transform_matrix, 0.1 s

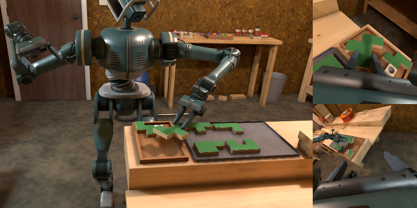R 343 -338 299, 56 65 -51, 65 -73 -21, 110. L 508 183 94, 44 -63 -64, -82 -57 0, 38. Base. Camera 1476 -99 602, -90 17 -39, 16 99 5
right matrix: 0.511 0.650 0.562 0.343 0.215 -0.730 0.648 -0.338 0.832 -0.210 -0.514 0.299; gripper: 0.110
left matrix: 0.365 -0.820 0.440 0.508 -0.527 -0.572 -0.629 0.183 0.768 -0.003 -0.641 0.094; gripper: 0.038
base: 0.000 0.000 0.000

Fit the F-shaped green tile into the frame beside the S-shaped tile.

left matrix: 0.273 -0.904 0.329 0.502 -0.580 -0.428 -0.693 0.158 0.768 -0.002 -0.641 0.094; gripper: 0.029
